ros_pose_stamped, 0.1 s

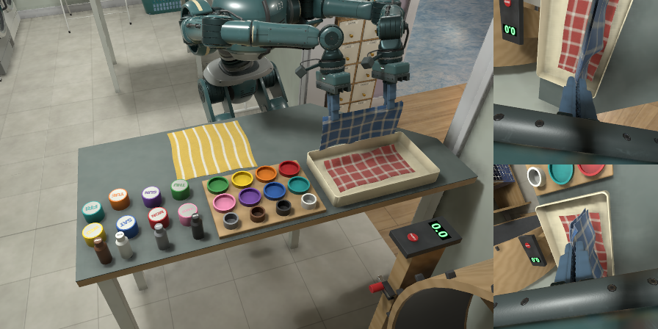R 600 -36 187, 35 -6 -94, -93 14 -35, 3. L 627 137 185, 35 -6 -94, -92 15 -35, 3. Base. Camera 1304 -638 822, -67 32 -67, 44 90 -2
right_pose: {position: {x: 0.5997, y: -0.0362, z: 0.1867}, orientation: {x: -0.639, y: 0.748, z: -0.138, w: 0.113}}
right_gripper: {position: 0.0031}
left_pose: {position: {x: 0.6268, y: 0.1369, z: 0.1846}, orientation: {x: -0.636, y: 0.751, z: -0.137, w: 0.114}}
left_gripper: {position: 0.0029}
base: {forward: 0.0000, left: 0.0000, turn_left: 0.000}

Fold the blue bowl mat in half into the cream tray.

right_pose: {position: {x: 0.6279, y: -0.0347, z: 0.1823}, orientation: {x: -0.635, y: 0.742, z: -0.166, w: 0.134}}
right_gripper: {position: 0.0003}
left_pose: {position: {x: 0.6543, y: 0.1402, z: 0.1804}, orientation: {x: -0.631, y: 0.746, z: -0.161, w: 0.137}}
left_gripper: {position: 0.0001}
base: {forward: -0.0001, left: 0.0000, turn_left: 0.000}
